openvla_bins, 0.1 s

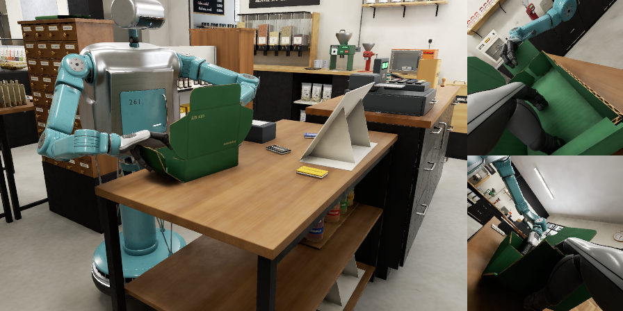R -234 4 1152, 59 62 52, 66 -74 14, 78, tips 15 0 124, 21 93 126, 4 93 125. L -92 21 1303, -1 96 29, 64 -21 74, 70, tips 16 -2 124, 21 -86 126, 4 -87 125. Base. Camera 425, 0 -95 -30

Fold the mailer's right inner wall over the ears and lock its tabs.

131 124 130 128 124 126 207 128 128 128 128 128 128 128 128 128 128 128 128 128 128 128 145 128 128 128 128 128 128 128 128 128 128 128 128
